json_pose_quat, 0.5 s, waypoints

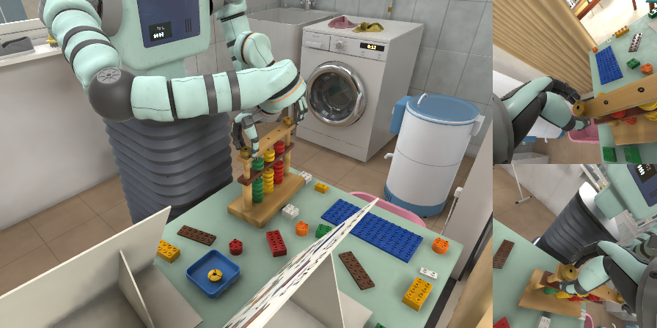R 418 -78 932, 0 0 -100, -98 21 0, 37, tips 13 14 105, 20 64 106, 5 64 105. L 396 110 930, 0 0 -100, -87 -49 0, 37, tips 13 -14 104, 20 -64 106, 5 -64 105. Base. Camera 864 -548 1320, -58 60 -55, 74 68 -3
{"right": {"position": [0.418, -0.078, 0.932], "rotation": [0.002, -0.629, 0.777, -0.001], "gripper": 0.037, "thumb": [0.013, 0.014, 0.105], "index": [0.020, 0.064, 0.106], "middle": [0.005, 0.064, 0.105]}, "left": {"position": [0.396, 0.110, 0.930], "rotation": [0.001, -0.862, 0.507, -0.002], "gripper": 0.037, "thumb": [0.013, -0.014, 0.104], "index": [0.020, -0.064, 0.106], "middle": [0.005, -0.064, 0.105]}, "base": [0.000, 0.000, 0.000]}

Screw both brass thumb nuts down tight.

{"right": {"position": [0.417, -0.078, 0.932], "gripper": 0.027, "thumb": [0.013, 0.019, 0.105], "index": [0.020, 0.058, 0.106], "middle": [0.005, 0.059, 0.105]}, "left": {"position": [0.395, 0.109, 0.930], "rotation": [0.001, -0.861, 0.508, -0.001], "gripper": 0.025, "thumb": [0.013, -0.020, 0.104], "index": [0.020, -0.057, 0.105], "middle": [0.005, -0.059, 0.105]}}
